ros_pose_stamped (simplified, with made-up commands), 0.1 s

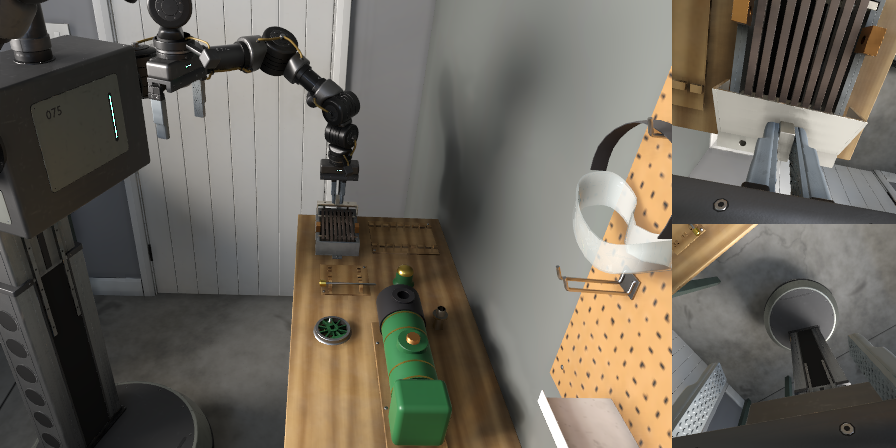R 312 60 494, 0 0 -100, 0 -100 0, 110. L 466 576 94, 1 -1 -100, -93 -36 0, 12. Base. Camera 876 -736 875, -25 81 -53, 94 33 6
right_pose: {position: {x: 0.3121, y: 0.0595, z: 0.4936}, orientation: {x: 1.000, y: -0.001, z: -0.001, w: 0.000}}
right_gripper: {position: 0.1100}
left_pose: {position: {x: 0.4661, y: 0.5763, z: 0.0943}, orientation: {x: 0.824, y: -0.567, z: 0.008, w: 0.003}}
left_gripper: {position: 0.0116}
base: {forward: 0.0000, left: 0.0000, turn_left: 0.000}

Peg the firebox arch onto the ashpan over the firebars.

right_pose: {position: {x: 0.3115, y: 0.0588, z: 0.4938}, orientation: {x: 1.000, y: -0.001, z: 0.000, w: 0.000}}
left_pose: {position: {x: 0.4653, y: 0.5755, z: 0.0890}, orientation: {x: 0.824, y: -0.567, z: 0.008, w: 0.002}}
left_gripper: {position: 0.0005}
